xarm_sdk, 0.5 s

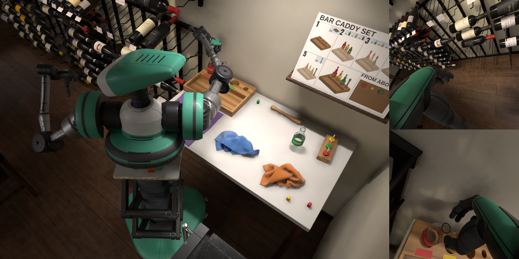R 723 -291 190, 6 -3 -100, 66 -74 6, 36, tips 15 21 124, 23 72 125, 6 73 125, -10 40 66, -22 39 59. L 384 456 202, 0 0 -100, -100 0 0, 96, tips 15 12 123, 21 -106 124, 4 -106 125, -13 -107 122, -28 -104 102. Base. Camera -704 -238 1169, 64 3 -77, 3 -100 -1
right.set_servo_cartesian([723.2, -291.4, 189.9, 176.3, -1.3, 41.8])
right.set_gripper_position(319)
right.move_thumb(14.9, 21.4, 123.9)
right.move_index(23.3, 72.0, 124.9)
right.move_middle(6.3, 72.6, 124.9)
right.move_ring(-9.9, 40.2, 65.7)
right.move_little(-21.5, 39.1, 59.3)
left.set_servo_cartesian([384.1, 455.8, 202.4, 180.0, 0.0, -90.0])
left.set_gripper_position(850)
left.move_thumb(15.0, 12.0, 123.1)
left.move_index(21.1, -105.7, 124.2)
left.move_middle(4.0, -106.2, 125.3)
left.move_ring(-12.6, -106.9, 121.5)
left.move_little(-28.2, -104.4, 102.2)
base.move(0.0, 0.0, 0.0)

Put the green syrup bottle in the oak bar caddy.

right.set_servo_cartesian([694.5, -292.2, 199.3, 176.8, -1.1, 41.8])
right.set_gripper_position(404)
right.move_thumb(14.9, 16.3, 123.9)
right.move_index(23.3, 77.0, 124.9)
right.move_middle(6.3, 77.6, 124.9)
right.move_ring(-9.9, 40.3, 65.8)
right.move_little(-21.1, 39.1, 58.7)
left.set_servo_cartesian([384.0, 455.7, 202.6, 180.0, 0.0, -90.0])
